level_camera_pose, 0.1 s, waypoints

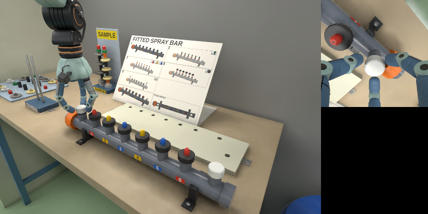R -241 255 535, 0 100 -1, -92 0 39, 38, tips 0 -27 147, 23 13 147, -24 14 146. Base. Camera 353, 0 43 90, 100 -1 0
R440564384500600499408500539038t500500500i500500500m500500500 B500500500

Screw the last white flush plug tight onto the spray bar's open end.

R440564384500600499400500491038
